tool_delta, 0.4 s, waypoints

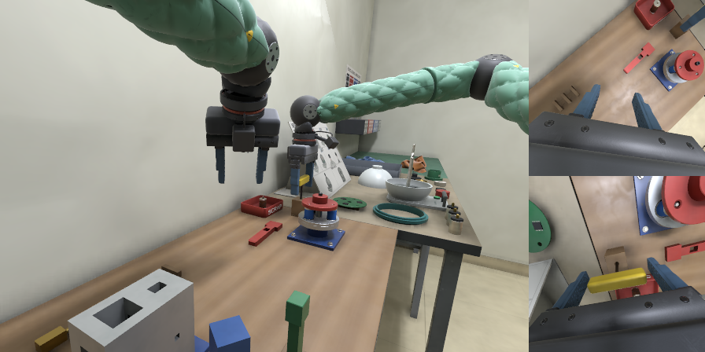R 116 196 767, 1 100 0, -48 0 -88, 100. L -38 107 483, -5 91 42, 99 0 12, 56. Camera 283, 1 22 98, 100 -4 0

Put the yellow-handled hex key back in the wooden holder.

R500499458500489500500 L500500500
